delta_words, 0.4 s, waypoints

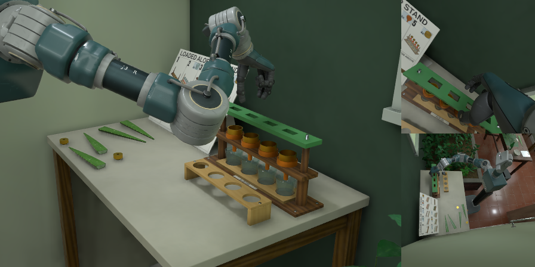R 142 343 1211, 0 100 1, 82 0 58, 52, tips 15 13 124, 24 80 125, 6 80 126, -10 40 66, -21 39 60. Base. Camera 595, 0 35 94, 100 -1 0

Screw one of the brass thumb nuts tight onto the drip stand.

R left 87 down 28 away 31 ccw 6 close 8t500507499i500496499m500496499r500500499l500500499 B500500500
